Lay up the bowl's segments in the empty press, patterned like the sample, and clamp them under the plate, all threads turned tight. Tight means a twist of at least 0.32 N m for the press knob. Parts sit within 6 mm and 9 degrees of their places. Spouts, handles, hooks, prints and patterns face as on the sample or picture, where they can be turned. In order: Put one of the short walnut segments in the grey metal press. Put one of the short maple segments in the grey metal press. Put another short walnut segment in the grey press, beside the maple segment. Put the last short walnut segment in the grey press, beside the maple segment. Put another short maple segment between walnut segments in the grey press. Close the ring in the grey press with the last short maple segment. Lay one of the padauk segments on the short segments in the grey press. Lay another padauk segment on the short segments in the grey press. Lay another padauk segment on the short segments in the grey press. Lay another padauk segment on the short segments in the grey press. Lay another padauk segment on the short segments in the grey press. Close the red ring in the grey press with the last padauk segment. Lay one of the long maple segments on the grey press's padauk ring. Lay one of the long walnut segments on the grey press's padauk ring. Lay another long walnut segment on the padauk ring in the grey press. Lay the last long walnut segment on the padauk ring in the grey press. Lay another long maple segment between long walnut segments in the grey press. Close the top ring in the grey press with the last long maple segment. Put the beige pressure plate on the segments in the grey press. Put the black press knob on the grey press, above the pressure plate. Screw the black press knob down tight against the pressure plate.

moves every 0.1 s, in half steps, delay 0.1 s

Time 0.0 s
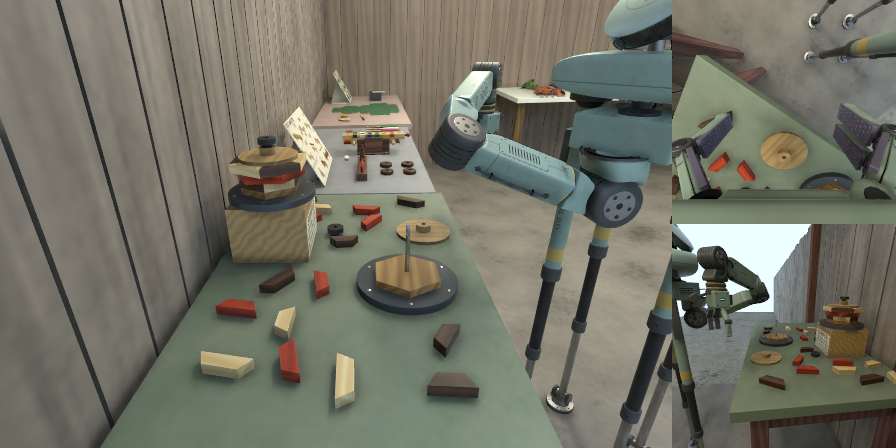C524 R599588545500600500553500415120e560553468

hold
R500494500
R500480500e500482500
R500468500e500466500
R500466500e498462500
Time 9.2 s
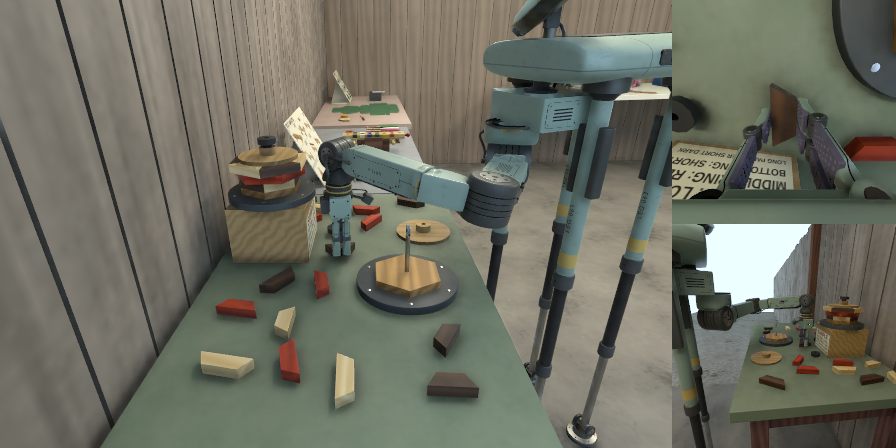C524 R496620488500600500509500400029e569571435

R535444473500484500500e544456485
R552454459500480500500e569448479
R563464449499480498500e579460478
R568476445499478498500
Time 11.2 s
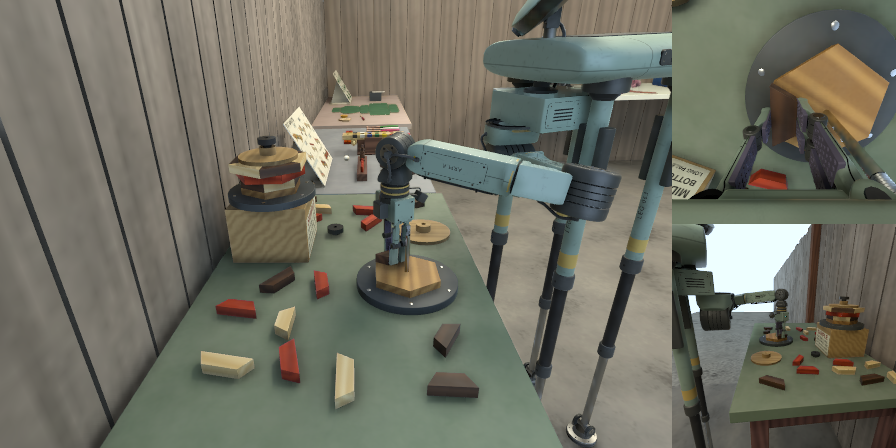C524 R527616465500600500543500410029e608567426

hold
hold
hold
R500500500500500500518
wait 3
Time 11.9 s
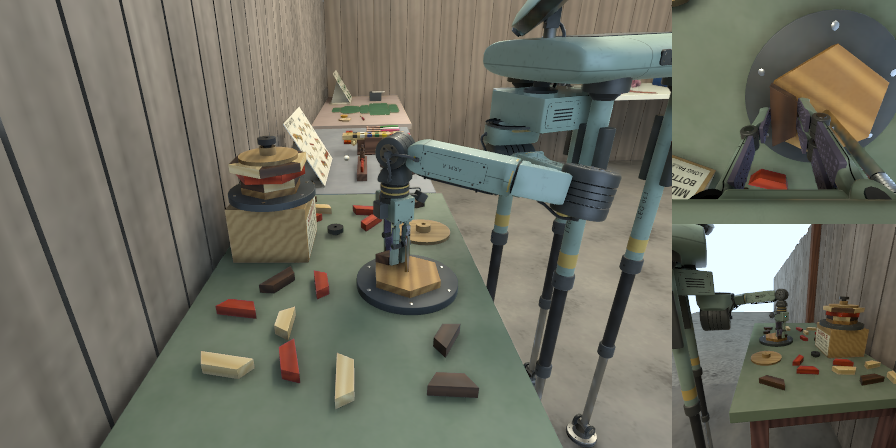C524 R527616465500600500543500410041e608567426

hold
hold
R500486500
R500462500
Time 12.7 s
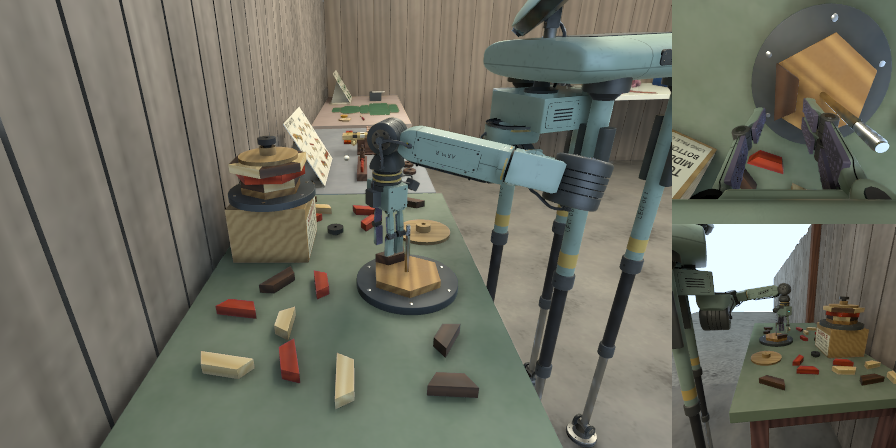C524 R518608461500600500555500416047e601562427

R420510449500464500500
R420514443498464501500
R423516439498464501500
R426514436499464503500
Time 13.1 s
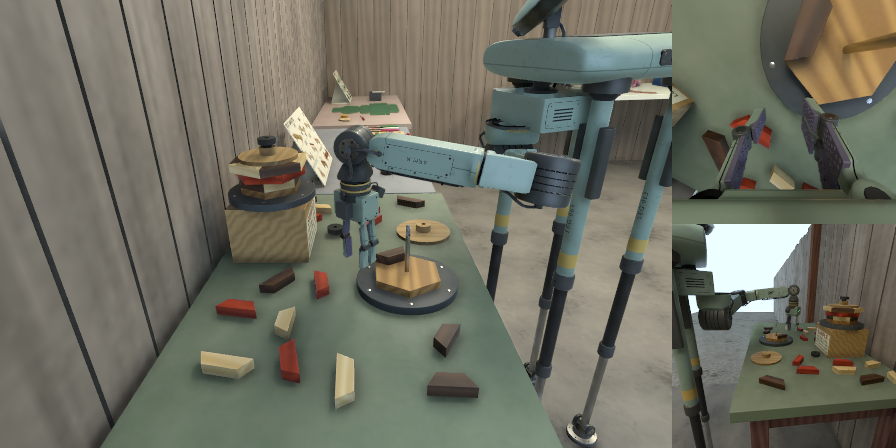C524 R501610449501600500575499434047e588562429

R430514435499464503500
R431516432499464503500
R433516432498464501500
R434514429498464501500
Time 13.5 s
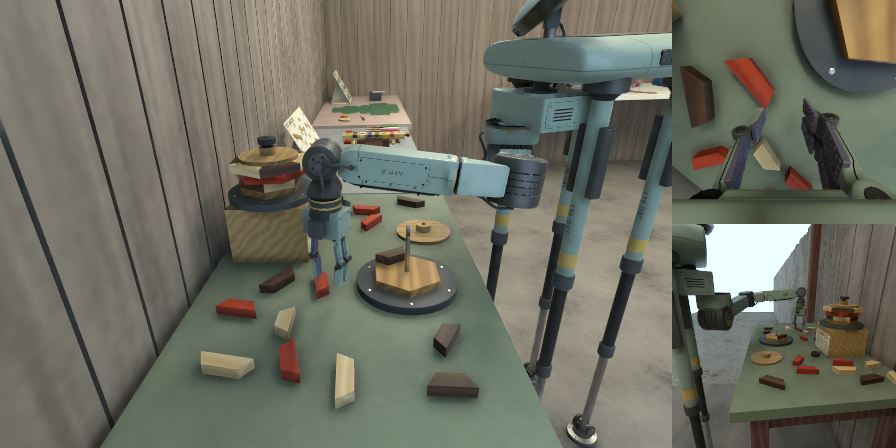C524 R486613435501600501590500456047e575563433

R432514430499464503500
R431516432497464503500
R436520441496468501500
R445520455498474501500
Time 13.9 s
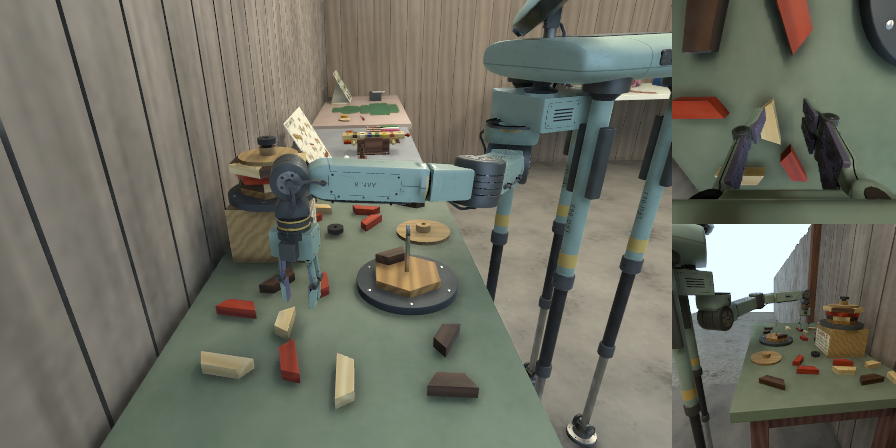C524 R472616421500600501598500481047e559565442

R461516473498482501500
R481508487
hold
hold
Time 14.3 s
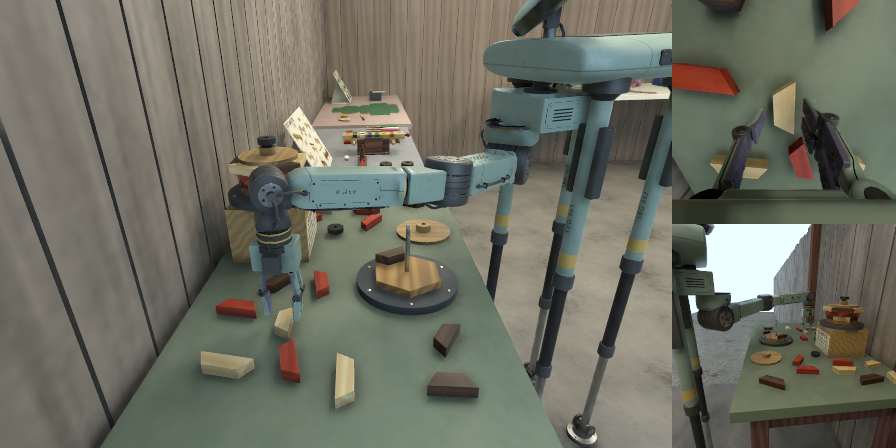C524 R467618417500600500599500489047e551567447

hold
hold
R500518500500498500500
R498534501
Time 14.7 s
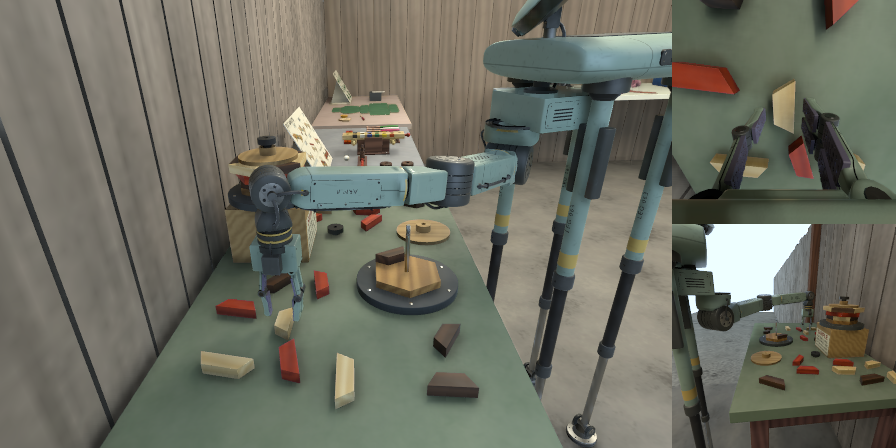C524 R467619417500600500599500489047e551567447

R498536501
R501524502
R500512500
hold
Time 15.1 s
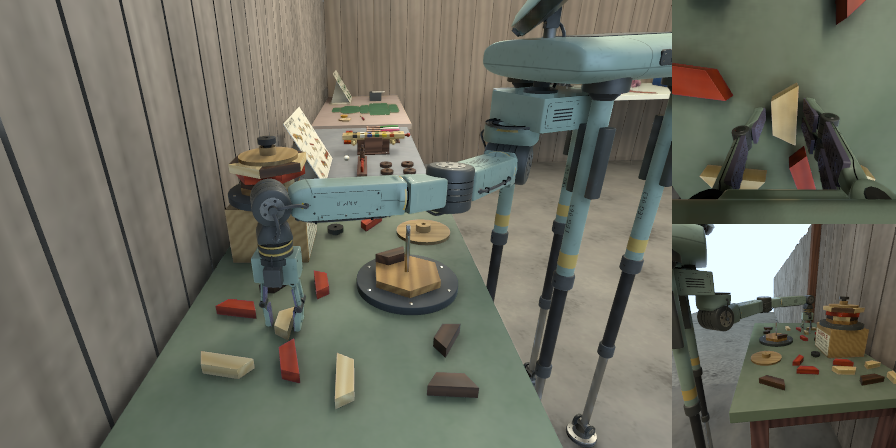C524 R466625417500600500599500490047e552570446

R500500500
hold
R500500500500500500474
R500500500
hold
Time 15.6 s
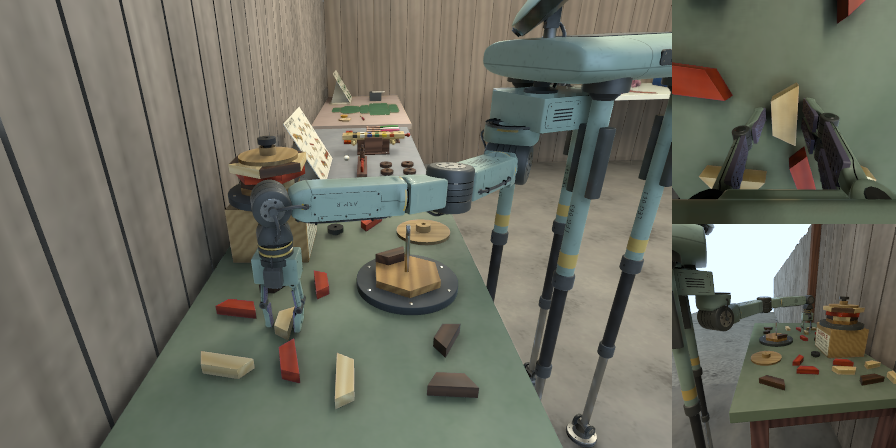C524 R466625417500600500599500490042e552570446

hold
hold
hold
hold
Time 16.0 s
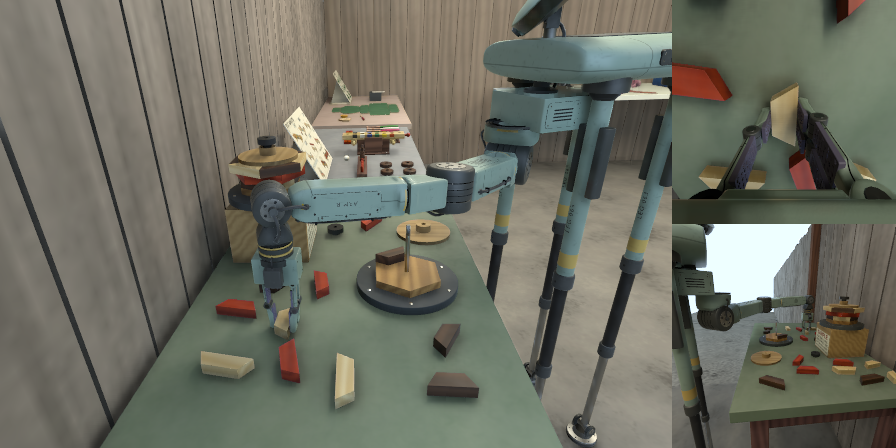C524 R466625417500600500599500490030e552570446

hold
R500496500
R500472500
R504448501500502500500
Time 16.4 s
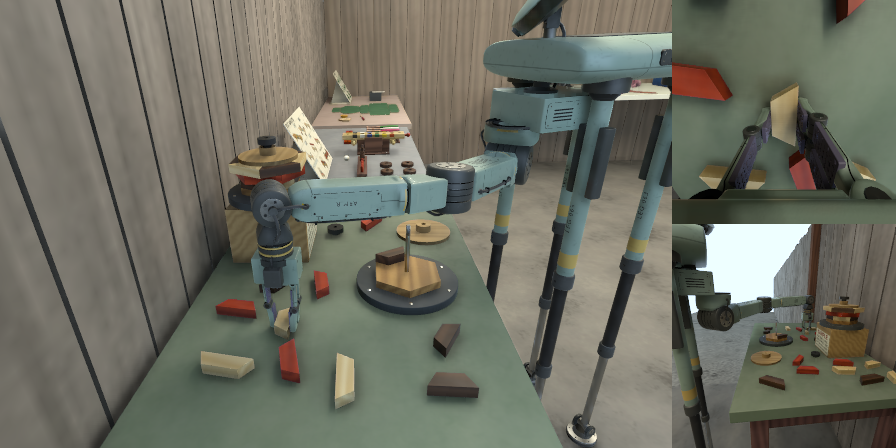C524 R466623417500600500599500490029e552569446

R530444501500512500500
R559454501500526500500
R583462502500534500500
R594472509502536499500
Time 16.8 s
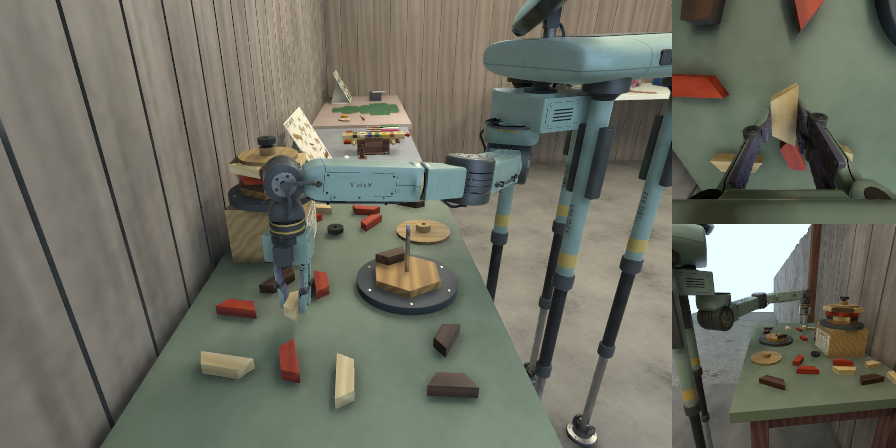C524 R477612418500600499596500474029e565563438

R597480514502536499500
R599484518502536499500
R597486520501536497500
R597490524501536497500
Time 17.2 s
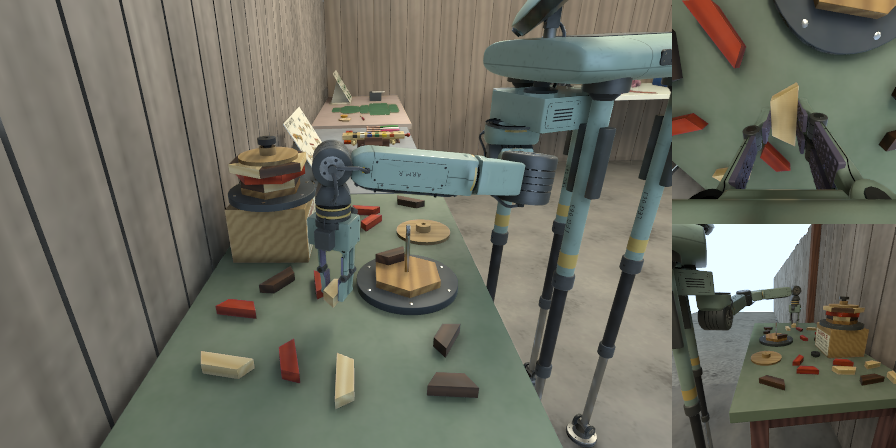C524 R498608421499600499586500449029e588561430

R594492530503536497500
R596492533503538497500
R592494535502538499500
R593498538502536499500
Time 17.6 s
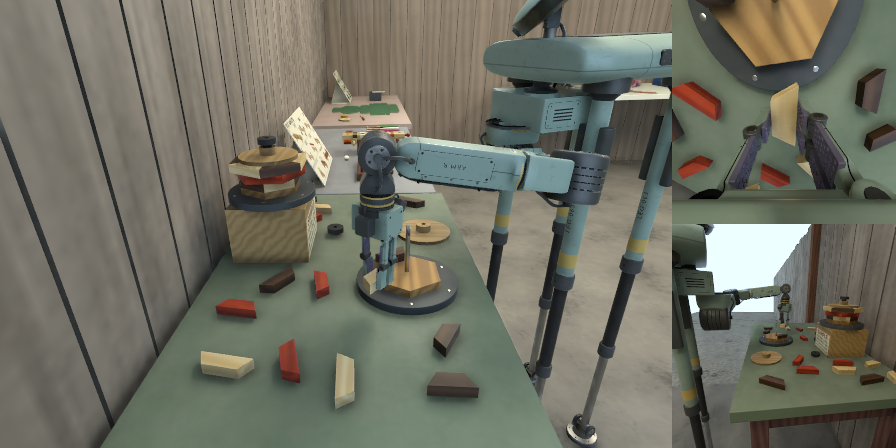C524 R518607428499600499569500427029e608561427

R591500543501536497500
R585504545501536497500
R568514540501530497500
R548520530502522499500
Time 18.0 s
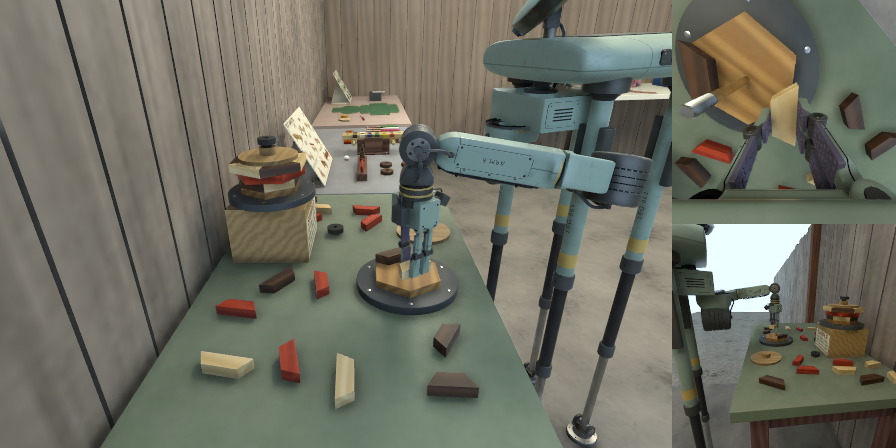C524 R536608437500600499549499413029e625563428

R525514517502514499500
hold
hold
R500502500
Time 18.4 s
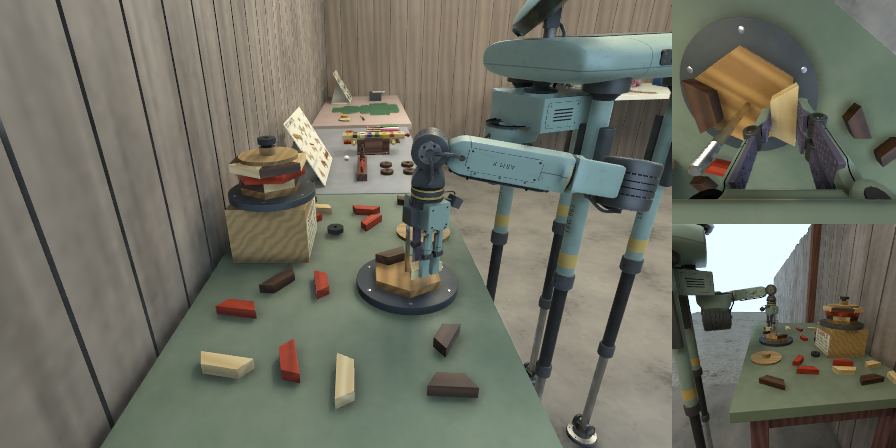C524 R539609439500600500543500410029e628565428

hold
hold
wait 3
R502518499
R502534499
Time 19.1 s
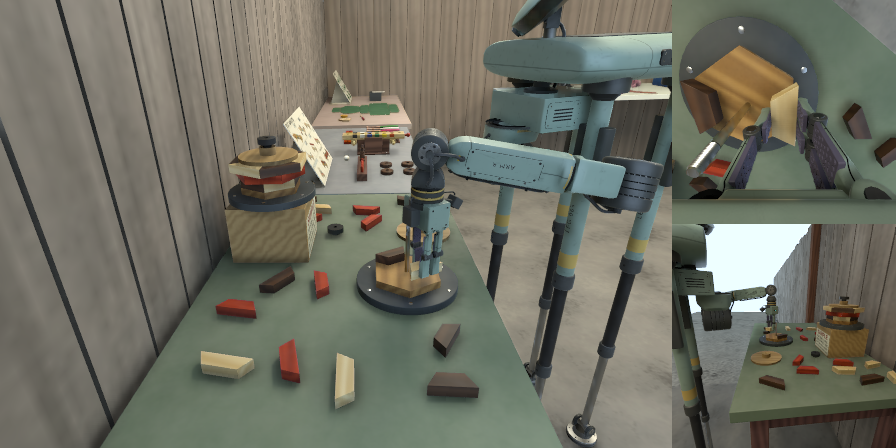C524 R539610439500600500543500410029e628566428

R500532500
R500522500
R500510500
R500504500
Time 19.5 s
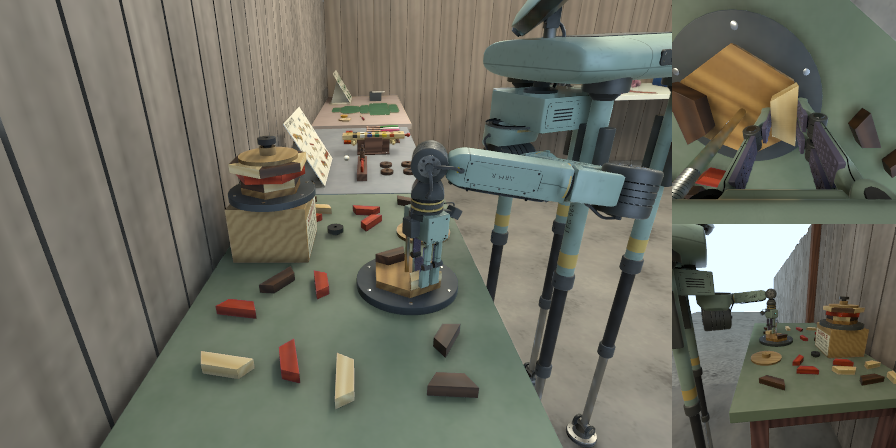C524 R540616439500600500543500410029e628569428

hold
hold
R500502500500500500518
hold
hold
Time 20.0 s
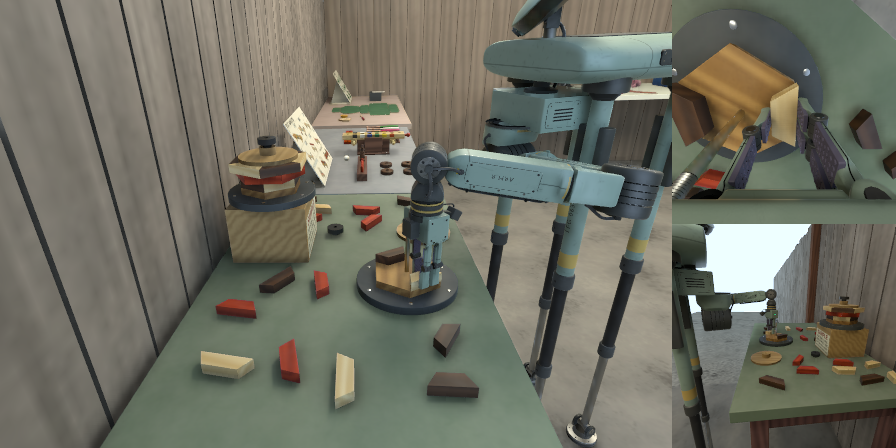C524 R540616439500600500543500410036e628569428

hold
hold
hold
R500486500
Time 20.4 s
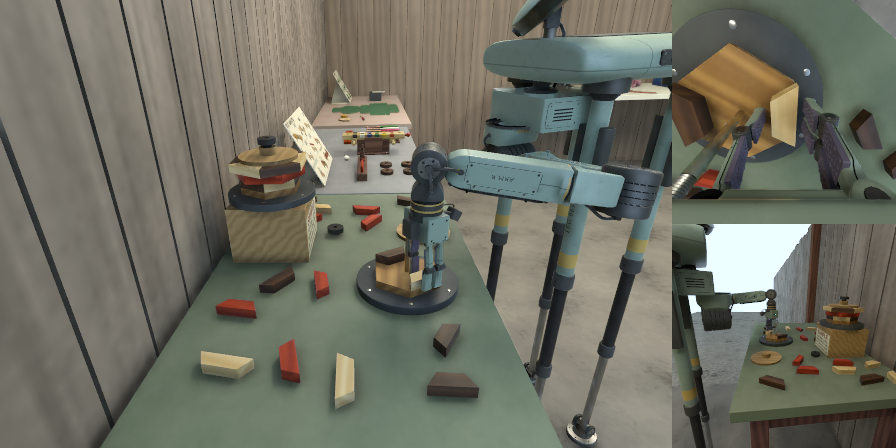C524 R540616439500600500543500410047e628569428

R500462500
R501452485500494500500
R504458461500482500500e506470506
R507476439500472500500e515456512
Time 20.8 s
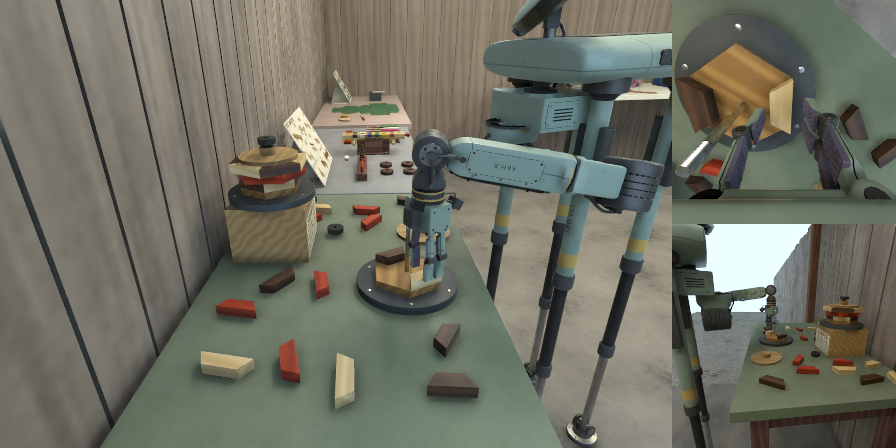C524 R540608435500600500549500413047e629564429

R508496423500468500500e514466510
R510510416500468500500e510488505
R509520415500468500500e506506500
R510526416500468500500
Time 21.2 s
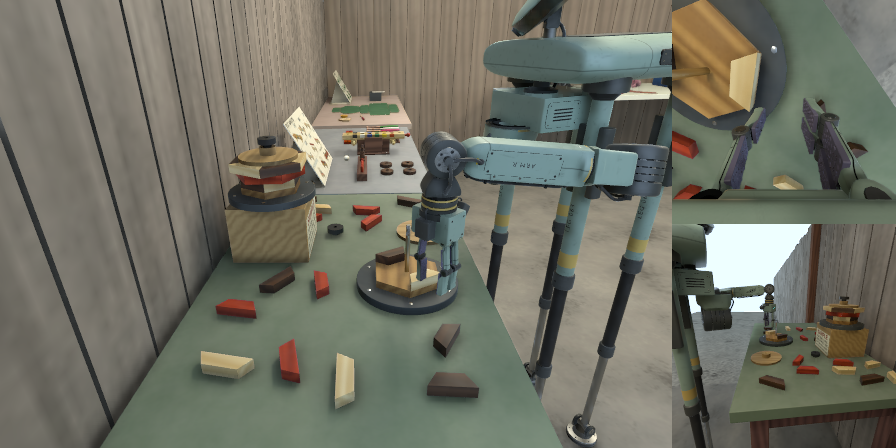C524 R542609418500600500568500427047e631560430

R507532422498468501500
R505536433498472501500
R505538452498478501500
R504530473498484501500
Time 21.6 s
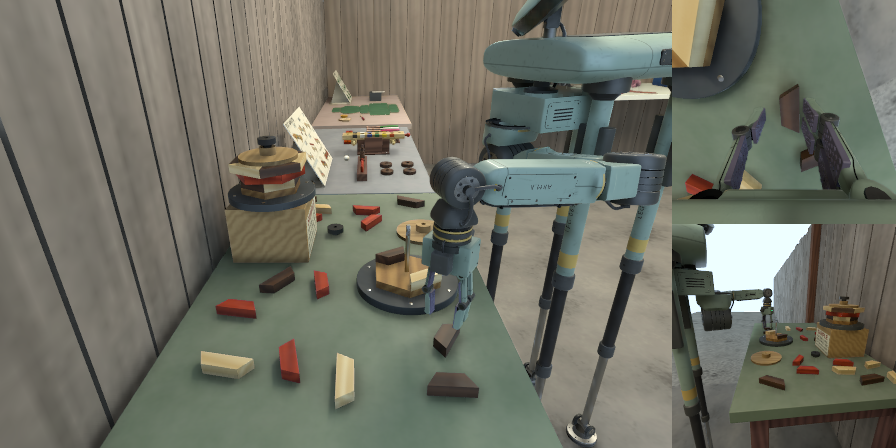C524 R543617403500600501582500443047e630564429

R501516489
hold
hold
hold
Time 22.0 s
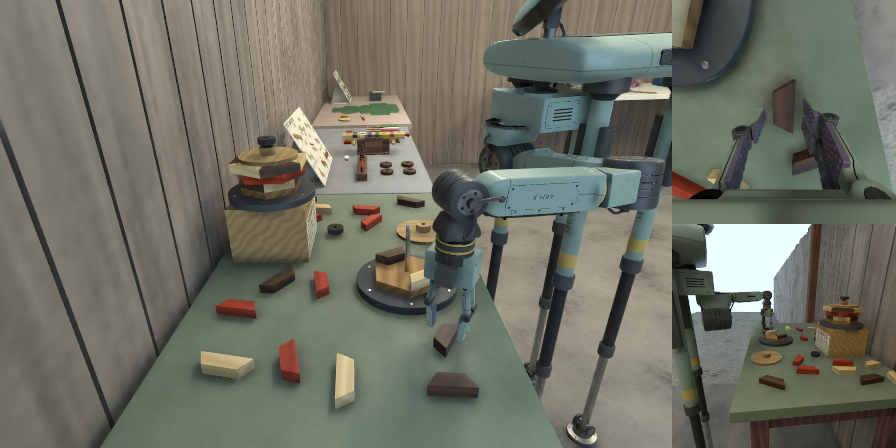C524 R543619402500600500584500445047e630565429

R501516502
R501532502
R500534500
R498522501
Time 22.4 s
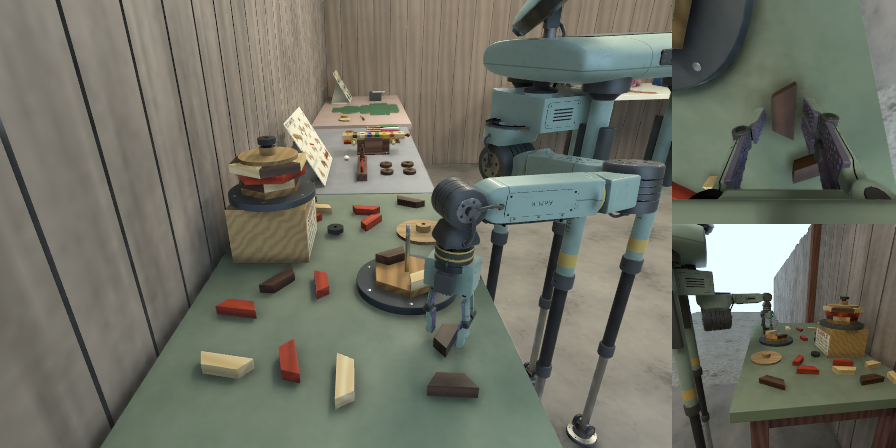C524 R544624402500600500584500445048e630567428

R498512501
R500504500
hold
hold
R500500500500500500474
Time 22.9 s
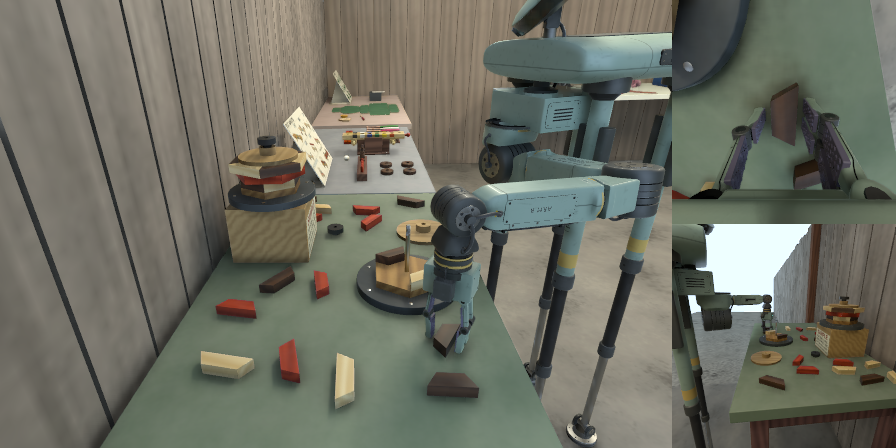C524 R543625402500600500584500445047e630568428

hold
hold
hold
hold
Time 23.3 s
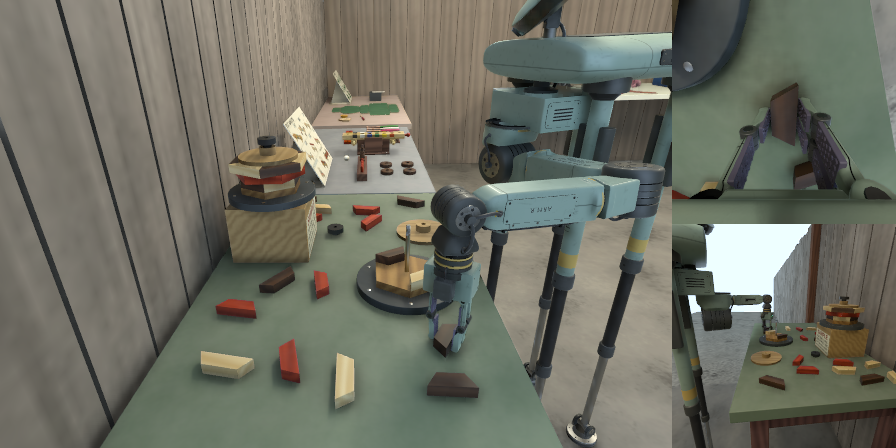C524 R543625402500600500584500445030e630568428

hold
hold
hold
R500484500
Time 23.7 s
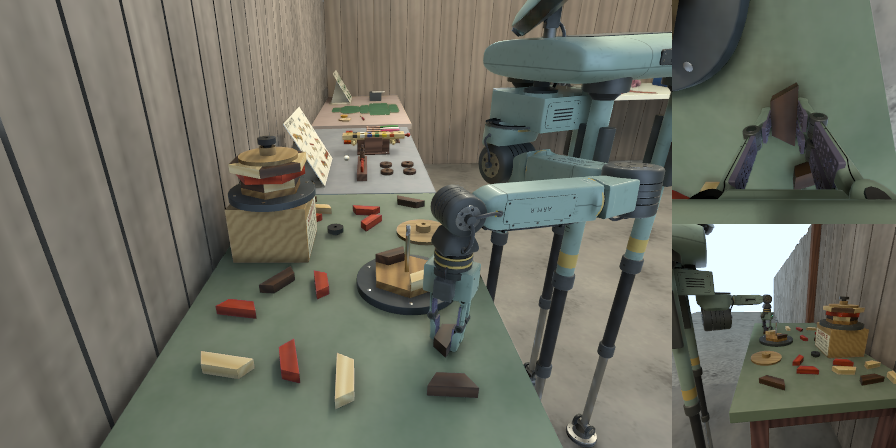C524 R543625402500600500584500445029e630568428

R500458500
R501442516500494500500
R503438546500484500500
R506448574502476499500
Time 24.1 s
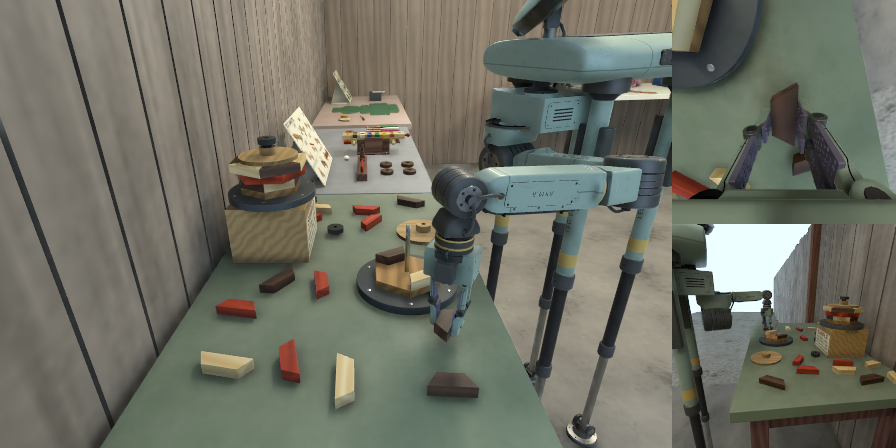C524 R544615406500600499587500450029e631562430

R508460594502472499500
R509474602502470499500
R508480607502470499500
R509486609502470499500
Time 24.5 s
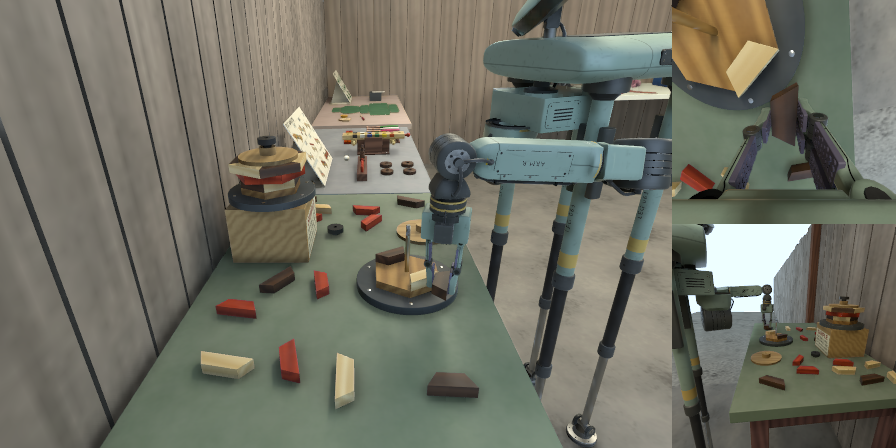C524 R546608428500600499595500470029e636556432

R510492611502470499500
R508504599502472499500
R506516576502476499500
R503520547503484501500
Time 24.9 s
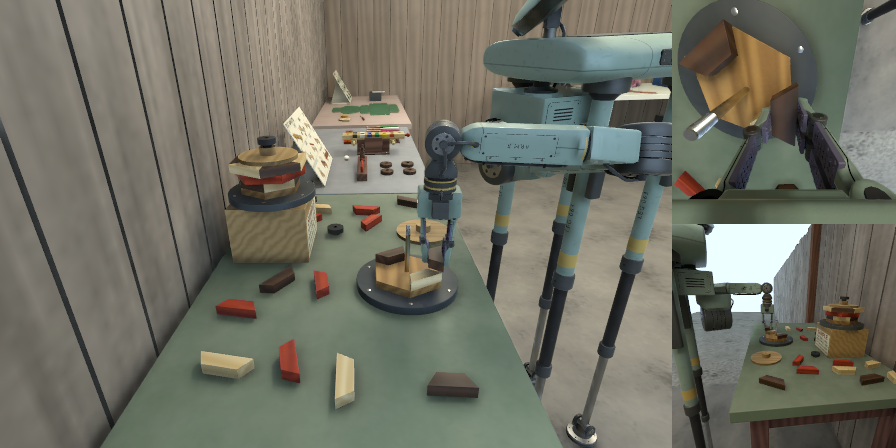C524 R547608448500600499599499489029e636551434

R501512521
hold
R500500500502500499500
hold
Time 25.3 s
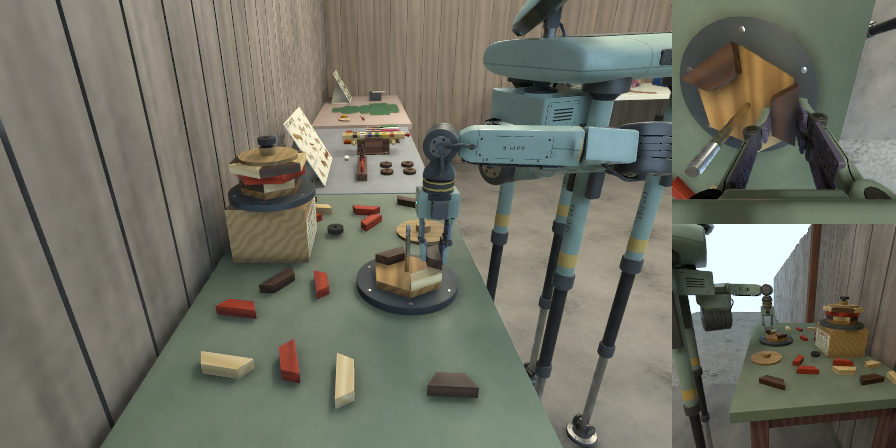C524 R547610451500600500600500492029e636551434

hold
R500518500
R500534500
R500532500e499506498
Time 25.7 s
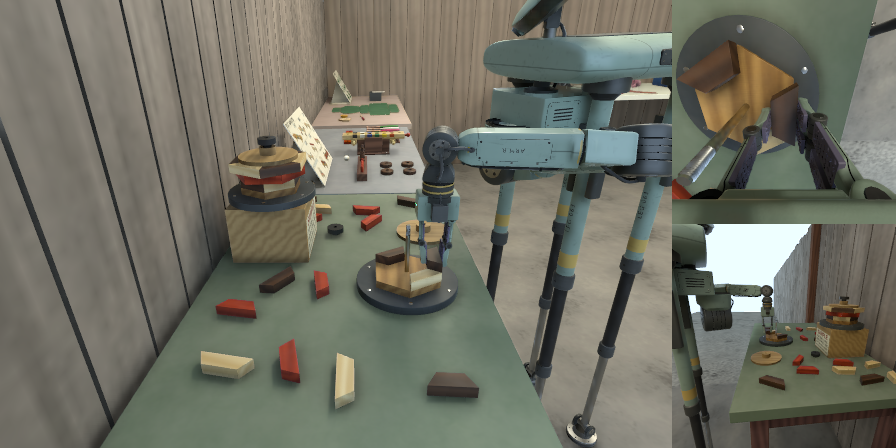C524 R547613451500600500600500492029e636553433

R500522500
R500512500
hold
hold
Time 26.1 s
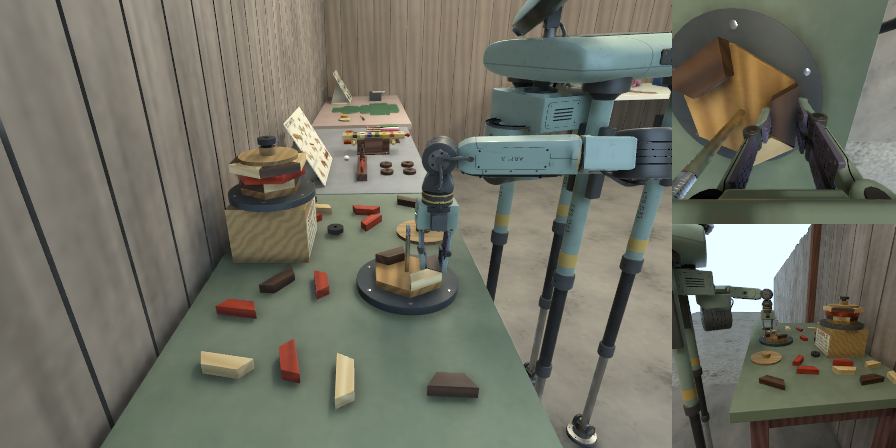C524 R547616451500600500600500492029e636553433

R500502500500500500518
hold
hold
hold
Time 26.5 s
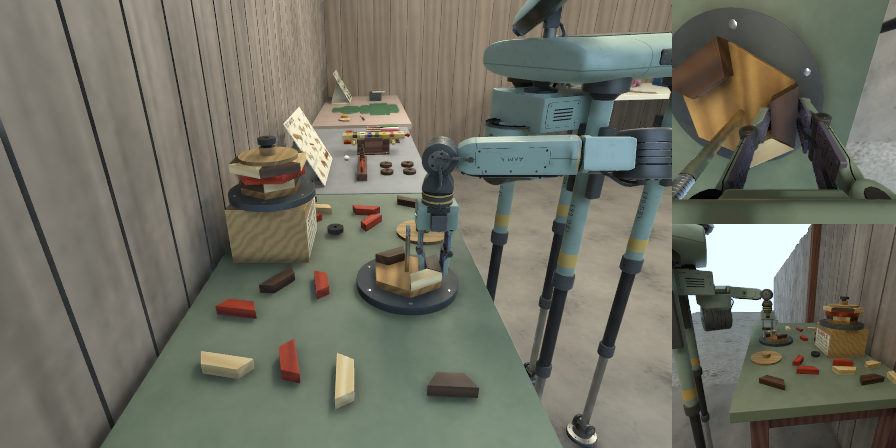C524 R547617451500600500600500492044e636553433

hold
hold
R500486500
R500462500
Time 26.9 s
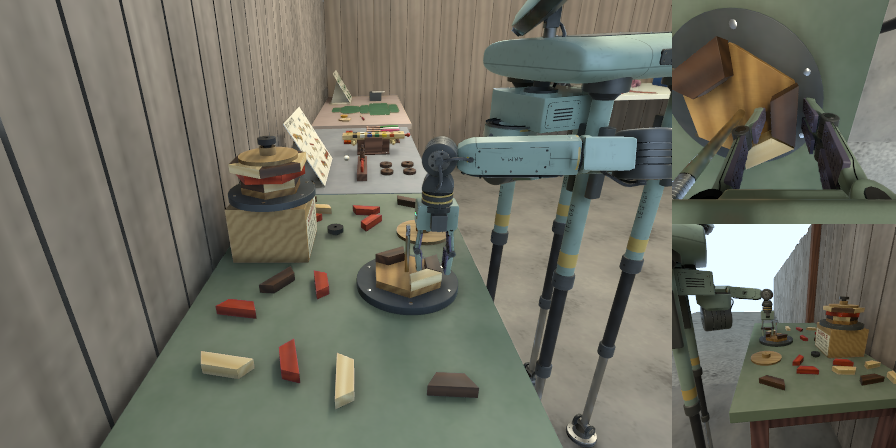C524 R547615451500600500600500492048e636553433

R498452488500492500500
R495460466500478500500
R494476449500468500500
R494488437500462500500
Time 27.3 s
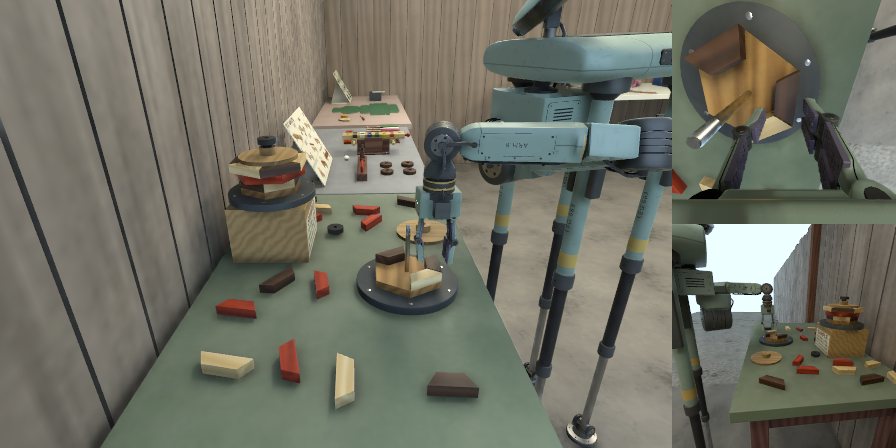C524 R547607444500600500600500507047e637549435

R494496430500462500500
R494500430500462500500
R492502431500462500500
R491504429498462501500
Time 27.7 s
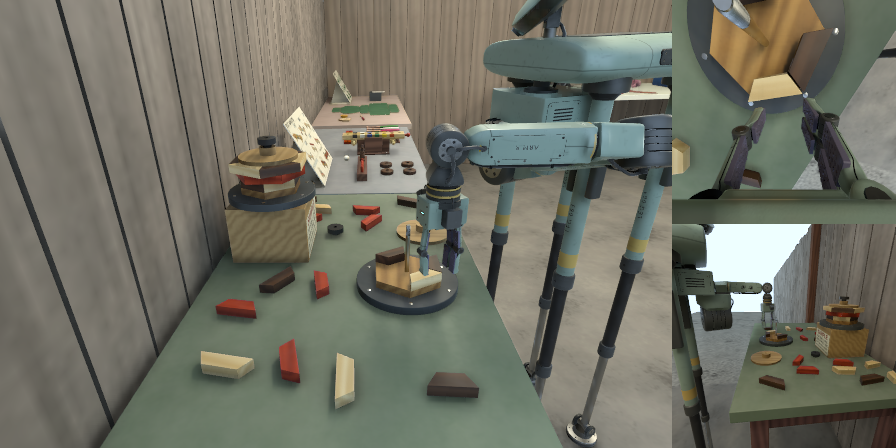C524 R545607429500600501594500535047e635548435

R492504431497462499500
R492506431498462501500
R492508433498462501500
R494508430500462500500
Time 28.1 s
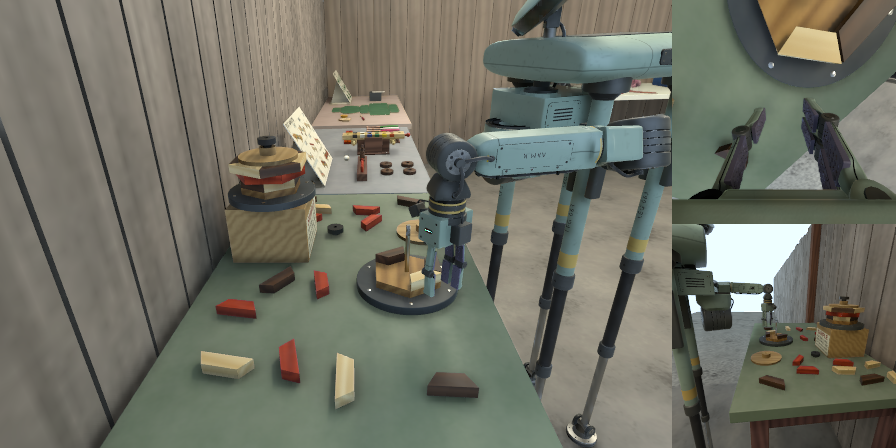C524 R543608414500600500579500561048e632549433

R491508429500462500500
R492510431498462501500
R492512433498462501500
R494512432498460501500
